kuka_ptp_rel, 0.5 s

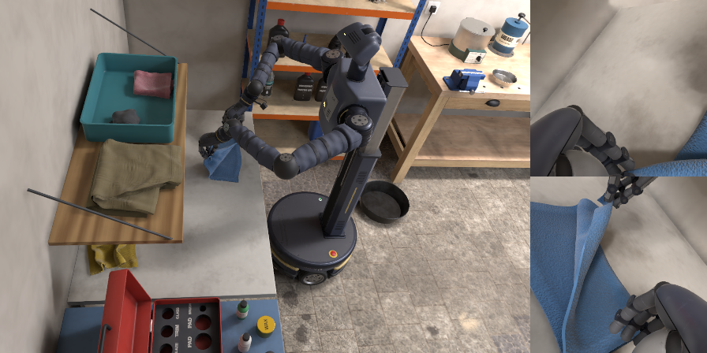R joints 73 51 -95 116 44 -51 49, 497 -132 865, 0 0 -100, 86 51 0, 29, tips 15 25 124, 21 69 126, 4 69 125, -13 70 121, -27 72 109. L joints 81 31 -94 89 57 -53 45, 620 68 901, -1 0 -100, -91 41 1, 0, tips 17 -36 126, 23 -52 126, 4 -51 125, -13 -47 122, -28 -49 109. Torso joints 695. Base. Camera 673 1385 2204, -16 -66 -73, -99 9 13

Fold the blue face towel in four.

R: PTP_REL {A1 -0.07, A2 -0.02, A3 -0.02, A4 -0.05, A5 -0.08, A6 0.05, A7 0.02}
R: GRIP(29.6)
L: PTP_REL {A1 -0.87, A2 1.85, A3 -0.81, A4 1.90, A5 -1.09, A6 -0.36, A7 1.44}
